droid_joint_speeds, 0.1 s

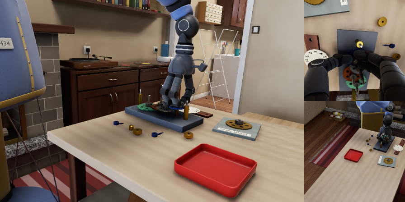R joints 119 15 -124 92 -67 27 -74, 815 -51 62, -3 -6 -100, -54 -84 6, 8, tips 0 -16 158, 15 8 159, -15 20 159. Torso joints 512. Camera 845 -823 278, -15 95 -26, 98 17 4

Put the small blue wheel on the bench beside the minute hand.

[0.10, 0.01, 0.04, -0.02, -0.08, 0.10, -0.05, 1.00, 0.000, 0.000, 0.000, 0.000, 0.000, 0.000, 0.000, 0.000, 0.000, 0.000]
